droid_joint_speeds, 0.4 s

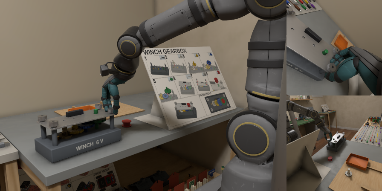R joints -10 -9 8 121 -24 38 42, 443 92 98, -1 0 -100, 99 -15 -1, 29, tips 13 19 104, 20 60 105, 5 60 105. Torso joints 387. Base. Camera -160 508 290, 73 -65 -20, -67 -75 -1

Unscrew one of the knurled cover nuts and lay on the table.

[-0.09, 0.65, 0.29, -0.70, -0.36, 1.39, 1.91, 0.77, -0.001, 0.013, -0.001, 0.000, -0.014, 0.000, 0.000, -0.014, 0.000, 0.000, 0.000, 0.000, 0.000]
